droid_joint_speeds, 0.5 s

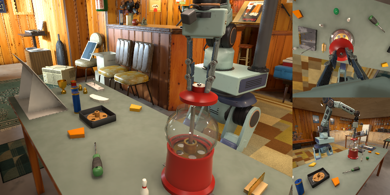R joints -18 24 20 93 -9 65 8, 444 278 314, -1 0 -100, 54 -84 0, 32. Torso joints 380. Base. Camera 864 665 486, -51 -78 -36, -84 55 0

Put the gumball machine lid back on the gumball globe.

[0.00, 0.09, -0.02, -0.03, -0.02, -0.05, -0.02, 1.00, 0.000, 0.000, 0.000, 0.000]
